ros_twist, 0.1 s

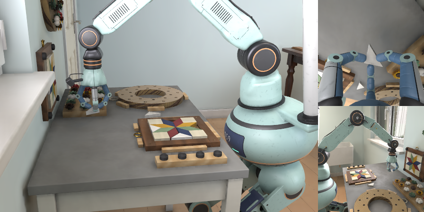R 521 -109 66, 0 0 -100, -3 -100 0, 24, tips 0 -20 132, 19 11 133, -16 8 133. Base. Camera 597 993 443, -26 -91 -32, -96 27 1

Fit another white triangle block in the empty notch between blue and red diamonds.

twist: {linear: {x: -0.186, y: 0.043, z: 0.009}, angular: {x: 0.01, y: -0.04, z: -0.67}}
gripper: {position: 0.009}
thumb: {thumb_x: 0.000, thumb_y: 0.000, thumb_z: 0.000}
index: {index_x: 0.000, index_y: 0.000, index_z: 0.000}
middle: {middle_x: 0.009, middle_y: -0.003, middle_z: -0.002}
cmd_vel: {linear: {x: 0.000, y: 0.000}, angular: {z: 0.00}}
